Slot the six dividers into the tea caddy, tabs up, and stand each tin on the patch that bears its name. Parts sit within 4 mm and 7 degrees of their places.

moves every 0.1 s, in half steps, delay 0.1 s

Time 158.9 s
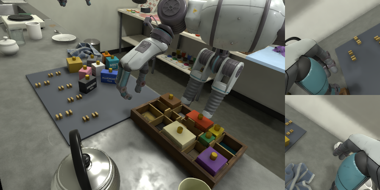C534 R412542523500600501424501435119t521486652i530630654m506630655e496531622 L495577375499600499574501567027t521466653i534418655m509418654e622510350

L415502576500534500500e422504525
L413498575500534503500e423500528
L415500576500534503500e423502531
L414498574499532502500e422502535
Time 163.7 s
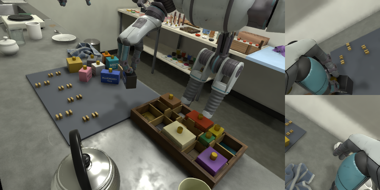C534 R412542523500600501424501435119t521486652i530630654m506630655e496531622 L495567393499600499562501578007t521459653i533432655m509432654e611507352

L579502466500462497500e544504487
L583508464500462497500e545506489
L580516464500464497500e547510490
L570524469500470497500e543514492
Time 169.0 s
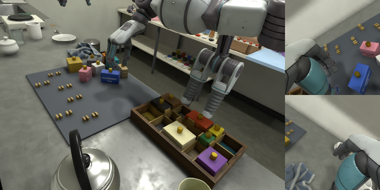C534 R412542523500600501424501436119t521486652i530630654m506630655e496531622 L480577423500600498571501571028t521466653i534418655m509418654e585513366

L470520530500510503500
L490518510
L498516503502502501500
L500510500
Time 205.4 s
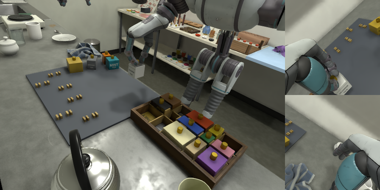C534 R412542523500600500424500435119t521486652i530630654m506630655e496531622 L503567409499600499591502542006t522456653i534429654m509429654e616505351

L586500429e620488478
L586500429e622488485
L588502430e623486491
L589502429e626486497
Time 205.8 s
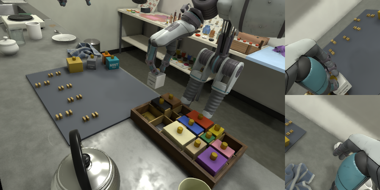C534 R412542523500600500424500435119t521486652i530630654m506630655e496531622 L521567395499600499591501542006t522456653i534429654m509429654e641502346

L586504429e625486505
L580510434e613490511
L571520443e598494515
L547530463
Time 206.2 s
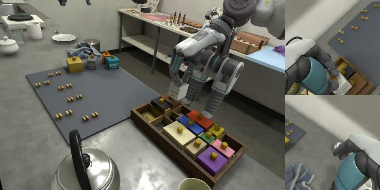C534 R412542523500600501424500435119t521486652i530630654m506630655e496531622 L539569381499600499591501542006t522456653i534429654m509429654e667500347

L523522479
L508520493
L502516497
L500508500
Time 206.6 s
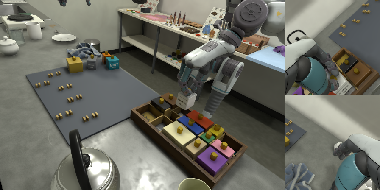C534 R412542523500600501424501435119t521486652i530630654m506630655e496531622 L544574377499600499591501542006t522456653i534429654m509429654e676501349

L500502500
hold
hold
L498502499501502498500
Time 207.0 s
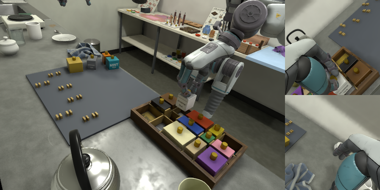C534 R412542523500600501424501435119t521486652i530630654m506630655e496531622 L544574377499600499591501542006t522456653i534429654m509429654e676501349

L496504499504504498500
L496512499
L498522499
L501532498
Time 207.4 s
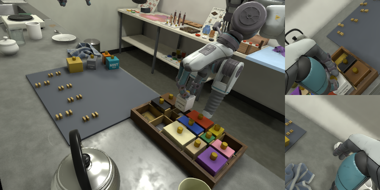C534 R412542523500600501424501435119t521486652i530630654m506630655e496531622 L544576377500600501591499540006t522456653i534429654m509429654e676501349

L500534500
L500536500
L500538500
L500534500e493508500
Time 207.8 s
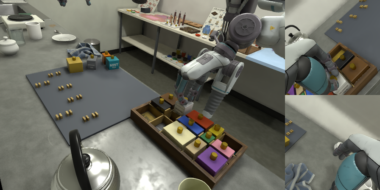C534 R412542523500600501424501435119t521486652i530630654m506630655e496531622 L544583377500600501591499540006t522456653i534429654m509429654e675504349

L500526500t500491498m500504499
L500512500
hold
hold
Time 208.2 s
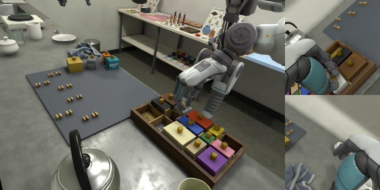C534 R412542523500600501424501435119t521486652i530630654m506630655e496531622 L544588377500600501591499540006t522455653i534429654m509429655e674506349

hold
Lt500496499i500502499m500502499
Lt500500499i500501500m500501500
Lt500501500i500499500m500499500
hold
Lt500501500i500498500m500498500
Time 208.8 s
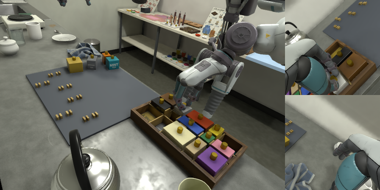C534 R412542523500600501424501435119t521486652i530630654m506630655e496531622 L544588377500600501591499541009t521457653i534428655m509428655e674506349

Li500498500m500498500
L500496500t500505500i500494500m500494500
L500492500t500508500i500492500m500490500
L500480500m500492500
L498468503
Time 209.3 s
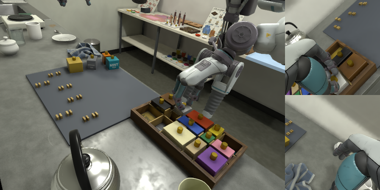C534 R412542523500600501424501435119t521486652i530630654m506630655e496531622 L544587377500600501591499541019t521461653i534422655m509422655e674505349

L491462509m500499500
L485466517
L470472538
L453476557e429500488
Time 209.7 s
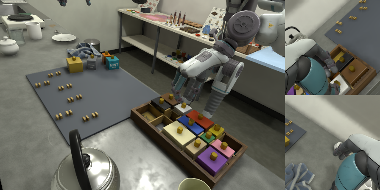C534 R412542523500600501424501435119t521486652i530630654m506630655e496531622 L542580378500600501591499541027t521465653i534419655m509418655e673504349

L439486574e402508488
L430494583e387516492
L428500589e380522499
L428498589e376522507
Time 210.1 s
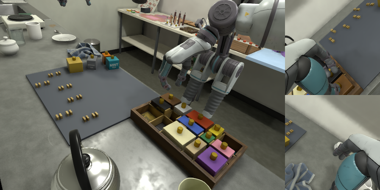C534 R412542523500600501424501436119t521486652i530630654m506630655e496531622 L531577393501600501591499541027t521466653i534419655m509418655e655506346

L429500587499498502500e377520512
L431502588e379522520
L431498588e380520526
L428498589e382518533
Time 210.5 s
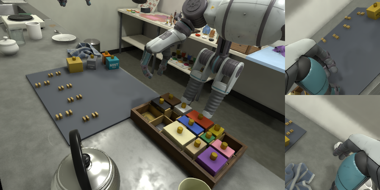C534 R412542523500600501424501435119t521486652i530630654m506630655e496531622 L515577411500600500591500541027t521466653i534419655m509418655e629510348

L428502589e383518538
L429498587499500502500e385514545
L431500588e389514550
L431500588499500502500e394514557
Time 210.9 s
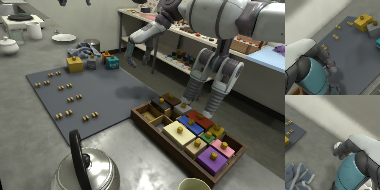C534 R412542523500600501424501436119t521486652i530630654m506630655e496531622 L500577429500600500591500542027t521466653i534419655m509418655e604513356

L429498587e399512560
L429500587e403512565
L429500587e408510569
L430500585e414508571
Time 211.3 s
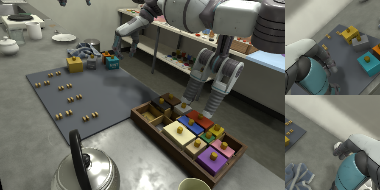C534 R412542523500600501424501436119t521486652i530630654m506630655e496531622 L485577447500600500591500542027t521466653i534419655m509418655e582516368

L438508578499498502500e425512569
L448520568e440516562
L465520544
L483518520500500503500
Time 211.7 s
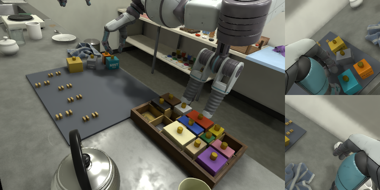C534 R412542523500600501424501436119t521486652i530630654m506630655e496531622 L471579464500600499590500543027t521466653i534419655m509418655e565518383

L495516504
L500512500
L500506500
hold
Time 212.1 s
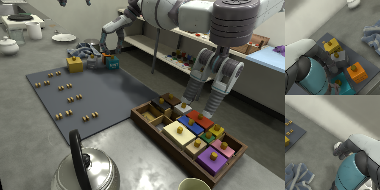C534 R412542523500600501424501435119t521486652i530630654m506630655e496531622 L469582466499600499590501543027t521466653i534419655m509418655e563520386

hold
hold
L503516500t500498500i500502500m500503500
L506530499t500495500i500505500m500506500
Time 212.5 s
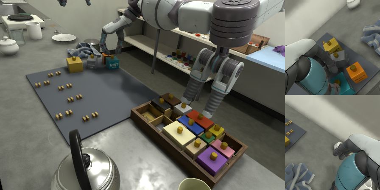C534 R412542523500600501424501435119t521486652i530630654m506630655e496531622 L468582467499600499590501543027t521466653i534419655m509418655e563521386

L503530500t500495500
L500518500t500495500i500505500m500506500
L500510500t500495500i500505500m500506500
Lt500496500i500505500m500506500
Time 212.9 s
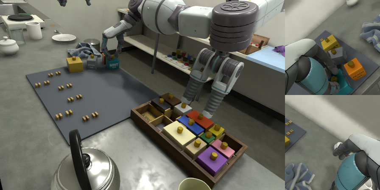C534 R412542523500600501424501435119t521486652i530630654m506630655e496531622 L469587466499600499590501543017t522461653i534423655m509424655e564524386

Lt500495500i500506500m500506500
Lt500495500i500506500m500501499
Lt500499500i499501500m500502499
Lt500496498i499502499m500504498
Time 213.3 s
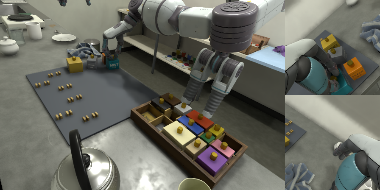C534 R412542523500600501424501435119t521486652i530630654m506630655e496531622 L469588466499600499590501543008t522457654i534429655m509429656e564524386

Lt500492497i499503498m499506498
Lt501490497i499505498
hold
Lm500505498
L500496500e496490499
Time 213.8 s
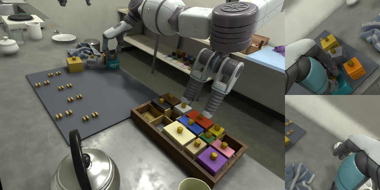C534 R412542523500600501424501435119t521486652i530630654m506630655e496531622 L469588466499600499590501543007t522456653i534429655m509430655e564524386

L500488500
L499468502
L500450500
L502434497500502500500e497462490
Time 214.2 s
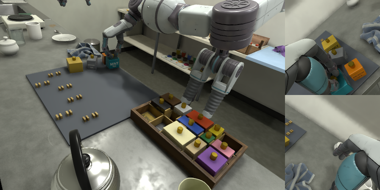C534 R412542523500600501424501435119t521486652i530630654m506630655e496531622 L469585466499600499590501543007t522456653i534429655m509430655e564522386

L508428493e501456486
L518436479500506500500
L531452461500512500500
L549470437500518500500
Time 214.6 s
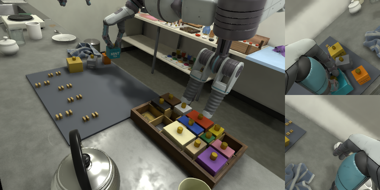C534 R412542523500600501424500435119t521486652i530630654m506630655e496531622 L471571465499600499591502541006t522456653i534429655m509430655e565514382

L563480420500522500500e589478419
L572492409500524500500e607478415
L574498408501524498500e616482419
L573500410501526498500e623486426
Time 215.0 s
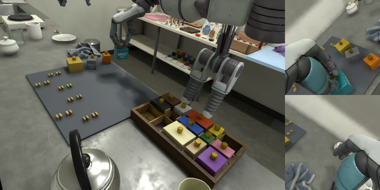C534 R412542523500600501424500435119t521486652i530630654m506630655e496531622 L483567449498600499596502526006t522456653i534429655m509430655e582510366

L572500411500528497500e627482434
L570500410500528500500e631480442
L570500410500528500500e634476452
L572502409501530498500e633476461
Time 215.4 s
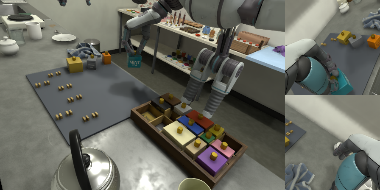C534 R412542523500600500424500435119t521486652i530630654m506630655e496531622 L498566431498600499600502507006t522456653i534429655m509430655e609506353

L572500409501530498500e631472469
L573504410501530498500e628474477
L572500409501530498500
L572498409501530498500t499491497
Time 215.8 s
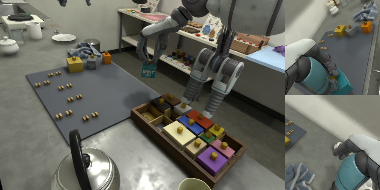C534 R412542523500600501424500435119t521486652i530630654m506630655e496531622 L514567413498600499599502485006t522456653i534429655m509430655e637501346

L572502409501530498500
L572502409501530498500
L572500409500530497500e589486508
L569500409500530497500e579490511
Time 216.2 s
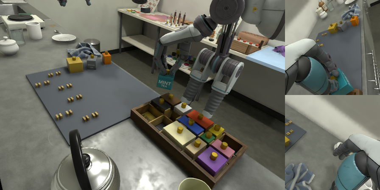C534 R412542523500600501424500435119t521486652i530630654m506630655e496531622 L529567394498600500593502464006t521456653i534429655m509430655e661498346

L569500409501530498500e571496512
L572502409501530498500e565500513
L573504410500530497500e555502513
L572500409500528497500e546500511
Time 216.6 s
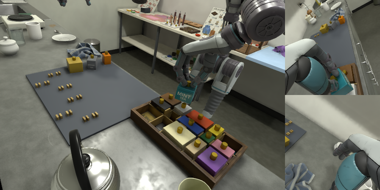C534 R412542523500600501424501435119t521486652i530630654m506630655e496531622 L545567375497600500583502445006t521456653i534429655m509430655e677497349

L572500409500526497500e539498511
L570506410500526497500e530500510
L569502409500526497500e524498508
L567514415500524497500e514502505
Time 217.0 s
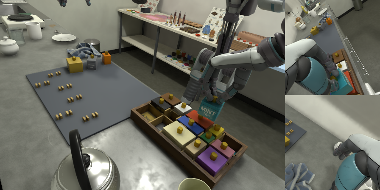C534 R412542523500600501424500435119t521486652i530630654m506630655e496531622 L560567357497600500571502430006t521456653i534429655m509430655e686497352

L560526425500520497500e512506504
L539524449500512497500e502504501
L520526475501506496500
L506522492
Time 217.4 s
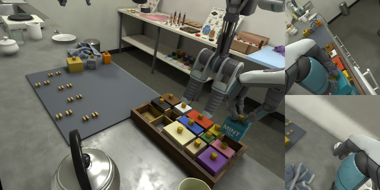C534 R412542523500600501424501435119t521486652i530630654m506630655e496531622 L572571342497600501561502421006t521456653i534429655m509430655e689497353

L502518497
hold
L498502499
hold
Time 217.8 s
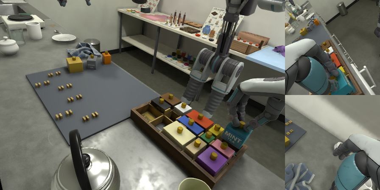C534 R412542523500600501424501435119t521486652i530630654m506630655e496531622 L573574341499600501560501420006t521456653i534429655m509430655e689498353

hold
L499502504500504500500
L498506506500508500500
L498514503
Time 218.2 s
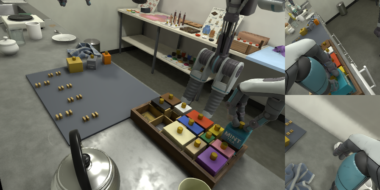C534 R412542523500600501424501435119t521486652i530630654m506630655e496531622 L573574341499600501559501419006t521456653i534429655m509430655e688498353

L499522502
L500530500
L500534500
L500536500
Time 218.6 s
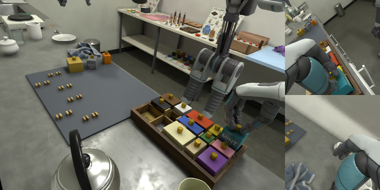C534 R412542523500600501424501435119t521486652i530630654m506630655e496531622 L573579341499600501557501418006t521456653i534429655m509430655e687500352

L500538500
L500532500
L499524502
L500512500
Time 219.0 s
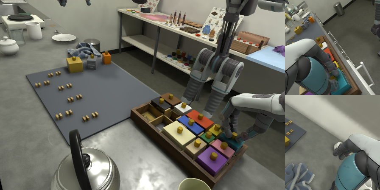C534 R412542523500600501424501435119t521486652i530630654m506630655e496531622 L573586341499600501557501418006t521456653i534429655m509430655e685502352

L500504500
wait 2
Lt500493498i499503499m500503499
Lt500498500i500501500m500501500
Lt500501500i500499500m500499500
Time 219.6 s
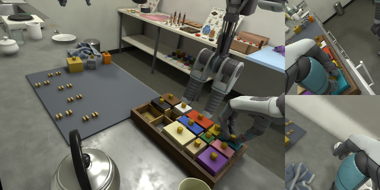C534 R412542523500600501424501435119t521486652i530630654m506630655e496531622 L573588341499600501557501418007t521457653i534429655m509429655e685503352

hold
Lt500501500i500499500m500499500
Lt500501500i500499500m500499500
L500498500t500504500i500496500m500496500
L500492500t500508500i500491500m500490500
L500480500t500511500i500488499m500487499
L499468502t500506500i500493500m500492500e507484500
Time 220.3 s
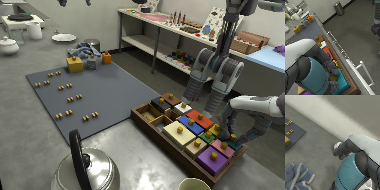C534 R412542523500600501424501435119t521486652i530630654m506630655e496531622 L573587341499600501557501418016t521461653i534424655m509425655e685503352

L494462508500498500500t500502500i500498500m500498500e503482500
L483464517500496500500t500499500
L465468534500490500500
L447478553500486500500
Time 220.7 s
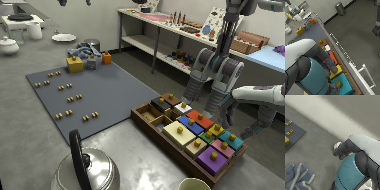C534 R412542523500600501424500435119t521486652i530630654m506630655e496531622 L571580343499600500558501419029t521467653i534418655m509417655e686500352

L431486568500482500500
L420494576500478500500e464500488
L419500580502476501500e459498488
L419500580500476503500e454500489
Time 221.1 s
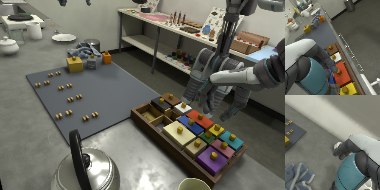C534 R412542523500600501424501435119t521486652i530630654m506630655e496531622 L558577356500600500568500427028t521466653i534418654m509418655e680500350

L421498578500476503500e450500491
L419500580500474503500e443500490
L419500580502474501500e437500488
L419500580500474500500e428500490
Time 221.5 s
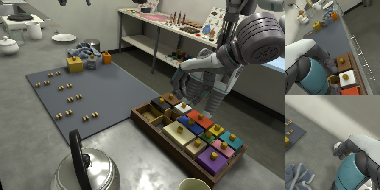C534 R412542523500600501424501435119t521486652i530630654m506630655e496531622 L540577372499600500580501440028t521466653i534418654m509418655e669500348

L419500580499472502500e424498492
L417498580499472504500e419496496
L419502580500472503500
L419500580499472502500
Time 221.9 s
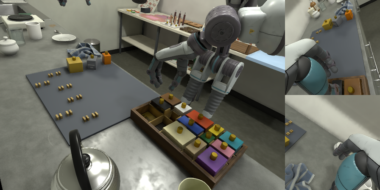C534 R412542523500600501424501435119t521486652i530630654m506630655e496531622 L523577388499600500590501457028t521466653i534418654m509418655e653499346

L419500580499472502500
L418502579499472502500e397520512
L418500579500470503500e394522519
L418500579499470502500e390524526
